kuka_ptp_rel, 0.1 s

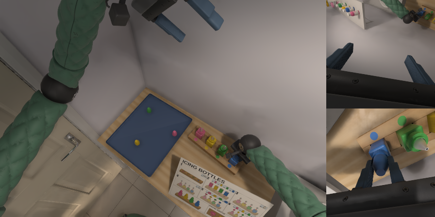R joints 88 71 -117 99 -98 61 -107, 687 -569 127, 2 -2 -100, 68 74 0, 30. L joints 91 -5 -35 87 -94 97 -115, 659 -280 911, 0 -75 -67, 42 61 -68, 110. Torso joints 921. Base. Camera 335 -315 1169, 46 17 -87, 25 -97 -6

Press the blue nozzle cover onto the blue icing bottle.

R: PTP_REL {A1 -0.27, A2 -0.20, A3 -0.02, A4 -0.23, A5 -0.04, A6 -0.26, A7 0.02}
R: GRIP(18.7)
